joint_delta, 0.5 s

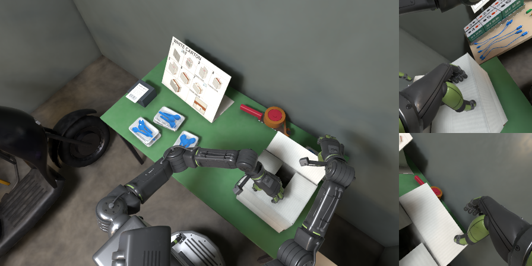R joints 78 15 -33 49 51 -71 -13, 725 -155 331, 17 9 -98, 86 47 19, 71, tips 15 3 124, 21 88 126, 4 89 125, -13 89 121, -27 91 109. L joints 68 7 -56 83 71 -80 -14, 484 -96 243, 0 0 -100, -20 98 0, 63, tips 15 -8 124, 21 -86 125, 4 -85 125, -13 -86 122, -27 -88 109. Torso joints 450. Base. Camera 159 -150 1311, 29 36 -89, 69 -72 -7

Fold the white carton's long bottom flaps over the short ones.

R428514502533490544498498t500502500i500501500m500500500r500500500l500500500 L494499492493495499497501t500500500i499500500m500499501r499500500l499499500 B500500500
